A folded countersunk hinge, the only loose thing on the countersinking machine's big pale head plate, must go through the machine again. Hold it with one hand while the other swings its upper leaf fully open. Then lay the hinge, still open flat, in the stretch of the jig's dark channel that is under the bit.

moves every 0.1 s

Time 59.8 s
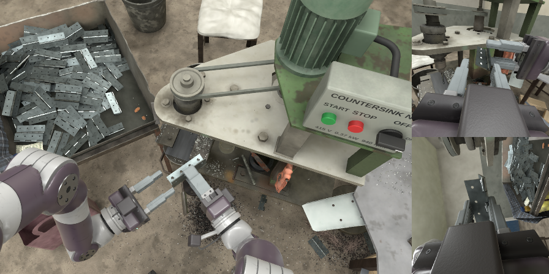C567 R491683311441497580498600502030e519619245 L477685305580500560560508421042e436619286

L495499502517500513500
L499499500531500524500
L500498499538500529500
L500498499540500530500
L500499498540500530500
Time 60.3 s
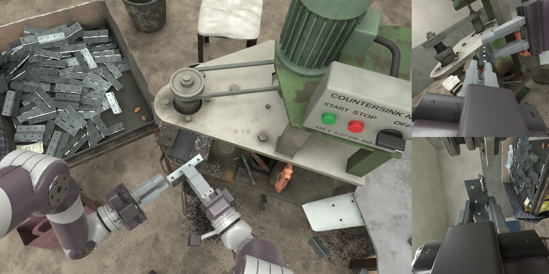C567 R491683311441497580498600502030e519619245 L476684306580500560544568441013e433618285

L500499499540500530500
L500499499540500530500
L500499499539500530500
L500499499539500530500
L500499498537500528500
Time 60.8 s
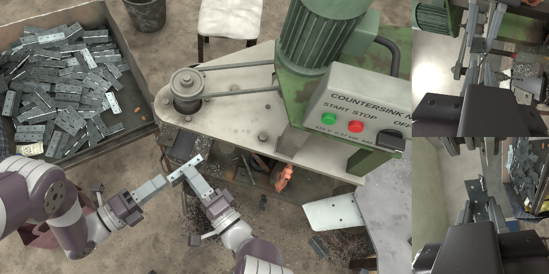C567 R491683311441497580498600502030e519619245 L476685306580500560494600507013e432617282

L500499499524500518500
hold
hold
hold
hold
L505498502
